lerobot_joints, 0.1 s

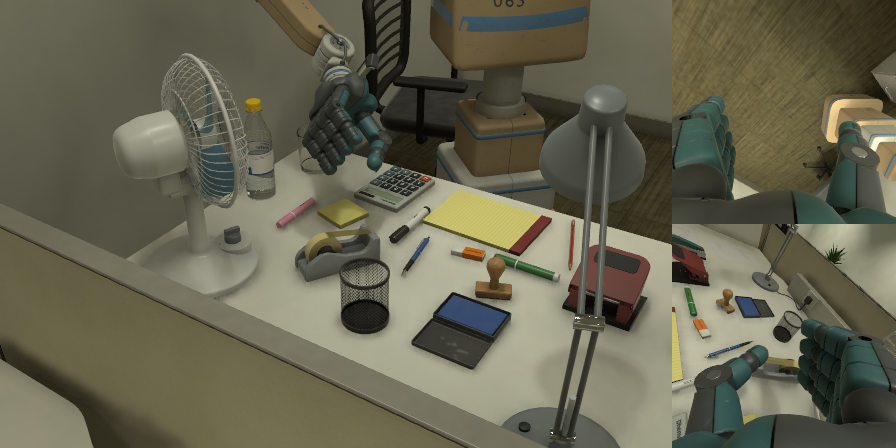R joints -34 90 127 -27 -30 171, 491 -475 184, 93 -1 -37, 17 -87 47, 45, tips 0 -37 181, 43 34 184, 14 34 184, -14 34 184, -43 34 184. L joints -60 146 39 -9 82 -132, 471 700 325, 0 0 -100, 0 -100 0, 156, tips 0 97 180, 43 -93 183, 14 -93 183, -14 -93 183, -43 -93 183. Torso joints 451. Camera 1710 -717 815, -84 14 -53, 18 98 -3
{"right_j1.pos": -33.8, "right_j2.pos": 89.9, "right_j3.pos": 126.9, "right_j4.pos": -26.6, "right_j5.pos": -30.1, "right_j6.pos": 170.8, "right_grip.pos": 29, "right_thumb_x.pos": 0.0, "right_thumb_y.pos": -37.3, "right_thumb_z.pos": 180.8, "right_index_x.pos": 42.7, "right_index_y.pos": 33.9, "right_index_z.pos": 183.5, "right_middle_x.pos": 14.2, "right_middle_y.pos": 33.9, "right_middle_z.pos": 183.5, "right_ring_x.pos": -14.2, "right_ring_y.pos": 33.9, "right_ring_z.pos": 183.5, "right_little_x.pos": -42.7, "right_little_y.pos": 33.9, "right_little_z.pos": 183.5, "left_j1.pos": -59.9, "left_j2.pos": 146.2, "left_j3.pos": 39.3, "left_j4.pos": -9.1, "left_j5.pos": 81.8, "left_j6.pos": -132.2, "left_grip.pos": 100, "left_thumb_x.pos": 0.0, "left_thumb_y.pos": 96.6, "left_thumb_z.pos": 180.2, "left_index_x.pos": 42.7, "left_index_y.pos": -93.4, "left_index_z.pos": 183.4, "left_middle_x.pos": 14.2, "left_middle_y.pos": -93.4, "left_middle_z.pos": 183.4, "left_ring_x.pos": -14.2, "left_ring_y.pos": -93.4, "left_ring_z.pos": 183.4, "left_little_x.pos": -42.7, "left_little_y.pos": -93.4, "left_little_z.pos": 183.4, "t1.pos": 451.1}

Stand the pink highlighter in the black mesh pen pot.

{"right_j1.pos": -33.5, "right_j2.pos": 89.6, "right_j3.pos": 126.8, "right_j4.pos": -25.7, "right_j5.pos": -30.1, "right_j6.pos": 169.7, "right_grip.pos": 28, "right_thumb_x.pos": 0.0, "right_thumb_y.pos": -34.0, "right_thumb_z.pos": 180.7, "right_index_x.pos": 42.7, "right_index_y.pos": 31.4, "right_index_z.pos": 183.5, "right_middle_x.pos": 14.2, "right_middle_y.pos": 31.4, "right_middle_z.pos": 183.5, "right_ring_x.pos": -14.2, "right_ring_y.pos": 31.4, "right_ring_z.pos": 183.5, "right_little_x.pos": -42.7, "right_little_y.pos": 31.4, "right_little_z.pos": 183.5, "left_j1.pos": -59.9, "left_j2.pos": 146.2, "left_j3.pos": 39.3, "left_j4.pos": -9.1, "left_j5.pos": 81.8, "left_j6.pos": -132.2, "left_grip.pos": 100, "left_thumb_x.pos": 0.0, "left_thumb_y.pos": 96.6, "left_thumb_z.pos": 180.2, "left_index_x.pos": 42.7, "left_index_y.pos": -93.4, "left_index_z.pos": 183.4, "left_middle_x.pos": 14.2, "left_middle_y.pos": -93.4, "left_middle_z.pos": 183.4, "left_ring_x.pos": -14.2, "left_ring_y.pos": -93.4, "left_ring_z.pos": 183.4, "left_little_x.pos": -42.7, "left_little_y.pos": -93.4, "left_little_z.pos": 183.4, "t1.pos": 451.1}
